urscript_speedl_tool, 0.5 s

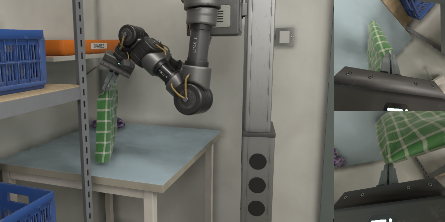R -233 164 1629, -56 82 -9, -9 -17 -98, 2. L -218 164 1375, -49 86 18, -87 -47 -11, 2. Base. Camera 1236, 0 18 98, 100 1 0

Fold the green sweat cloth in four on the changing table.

speedl(in_tool([0.119, -0.030, 0.011, 0.04, 0.20, 0.20]), a=5) # right
rq_move(251) # right
speedl(in_tool([0.012, -0.122, 0.023, 0.18, 0.03, -0.01]), a=5) # left
rq_move(248) # left
set_base([0.000, 0.000, 0.000])
